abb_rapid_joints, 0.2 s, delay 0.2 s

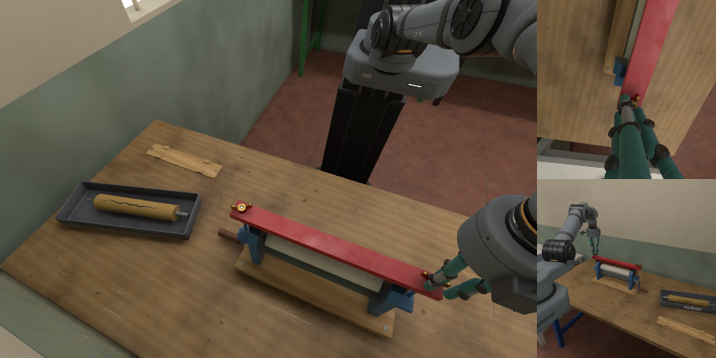R joints -8 -15 56 48 -27 90 28, 669 214 235, 0 0 -100, -52 -85 0, 20. Torso joints 825. Base. Camera 892 8 690, -54 -27 -80, -41 91 -2
MoveAbsJ [-7.9,-15.4,56.2,47.9,-27.1,90.4,28.1], vmax, fine, tool0;
g_MoveTo 19.9;
Set_torso [825.1];
Set_base [0.0,0.0,0.0];

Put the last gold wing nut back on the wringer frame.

MoveAbsJ [-6.4,-17.1,57.2,46.2,-27.3,91.3,44.7], vmax, fine, tool0;
g_MoveTo 0.3;
Set_torso [826.0];
